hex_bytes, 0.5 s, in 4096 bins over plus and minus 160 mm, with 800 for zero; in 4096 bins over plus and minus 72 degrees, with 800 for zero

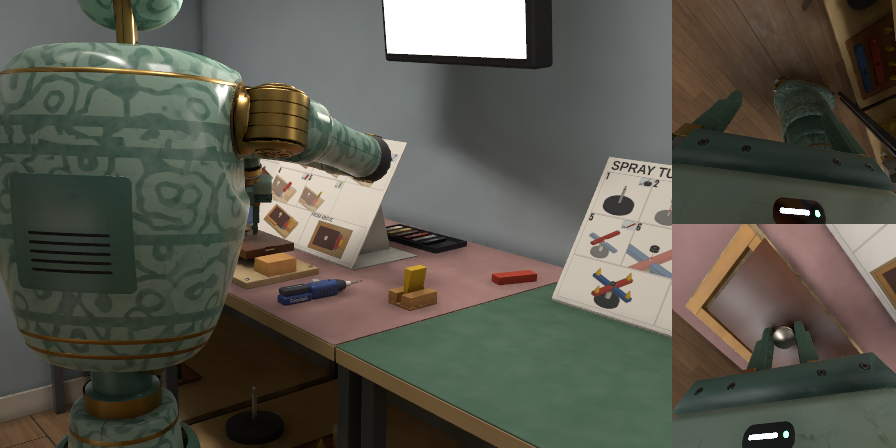R -195 410 1700, -4 97 25, 99 1 12, 29. L -520 412 1557, 0 100 0, 99 0 -14, 110. Base. Camera 486, 0 23 97, 100 -1 0

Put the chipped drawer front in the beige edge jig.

83D73C7F27B98137EDD40800800800800800800000800800800
